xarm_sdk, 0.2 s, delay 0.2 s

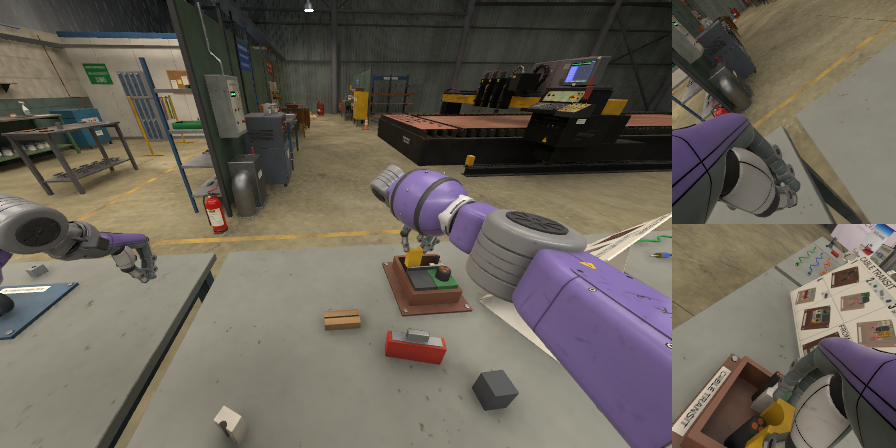R 653 -274 136, -1 1 -100, -1 -100 -1, 32, tips 15 23 124, 24 70 125, 6 70 125, -10 43 56. L 560 381 169, 0 0 -100, -100 4 0, 0, tips 15 -44 124, 24 -53 126, 6 -51 125, -10 -41 60. Base. Head -5 31. Camera 163 -7 520, 86 -7 -51, -8 -100 0
right.set_servo_cartesian([653.1, -274.1, 136.4, -179.6, 0.3, -0.6])
right.set_gripper_position(283)
right.move_thumb(15.4, 23.0, 124.2)
right.move_index(24.2, 69.8, 125.4)
right.move_middle(5.6, 70.2, 124.7)
right.move_ring(-10.2, 43.2, 55.5)
left.set_servo_cartesian([559.7, 380.5, 169.3, 179.8, 0.2, -92.1])
left.set_gripper_position(0)
left.move_thumb(15.5, -43.8, 124.3)
left.move_index(23.6, -53.0, 125.6)
left.move_middle(5.9, -51.1, 125.1)
left.move_ring(-9.9, -41.5, 60.1)
base.move(0.0, 0.0, 0.0)
head.move(-4.8, 30.9)

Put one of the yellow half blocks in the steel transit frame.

right.set_servo_cartesian([652.6, -274.1, 93.0, -179.7, 0.2, -0.6])
right.set_gripper_position(153)
right.move_thumb(19.4, 57.2, 111.3)
right.move_index(21.8, 50.8, 119.5)
right.move_middle(5.4, 53.4, 119.0)
right.move_ring(-10.1, 43.3, 55.5)
left.set_servo_cartesian([559.9, 380.3, 169.2, 179.8, 0.2, -92.1])
left.move_thumb(15.6, -47.1, 123.1)
left.move_index(23.2, -51.2, 124.7)
left.move_middle(5.7, -49.0, 124.2)
left.move_ring(-9.9, -41.6, 60.1)
base.move(0.0, -0.1, 0.0)
